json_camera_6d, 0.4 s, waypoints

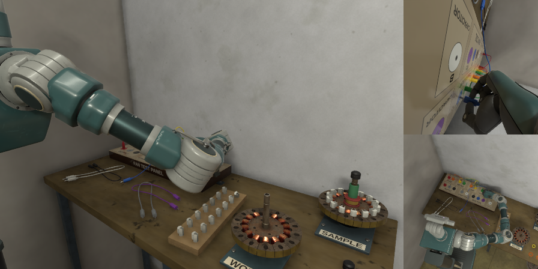R -11 85 1062, 14 22 96, -99 0 14, 2, tips 18 34 106, 19 57 108, 7 45 63, -10 43 56, -22 42 51. Base. Camera 439, -3 -96 -28
{"arm": {"position": [-0.011, 0.085, 1.062], "rotation": [-0.034, 0.974, -0.222, -0.990, -0.002, 0.140], "gripper": 0.002, "thumb": [0.018, 0.034, 0.106], "index": [0.019, 0.057, 0.108], "middle": [0.007, 0.045, 0.063], "ring": [-0.010, 0.043, 0.056], "little": [-0.022, 0.042, 0.051]}, "base": [0.000, 0.000, 0.000]}

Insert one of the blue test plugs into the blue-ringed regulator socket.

{"arm": {"position": [-0.010, 0.091, 1.062], "rotation": [-0.033, 0.974, -0.224, -0.990, -0.002, 0.139], "gripper": 0.001, "thumb": [0.021, 0.058, 0.090], "index": [0.024, 0.034, 0.091], "middle": [0.007, 0.044, 0.064], "ring": [-0.010, 0.042, 0.057], "little": [-0.021, 0.041, 0.052]}, "base": [0.000, 0.000, 0.000]}
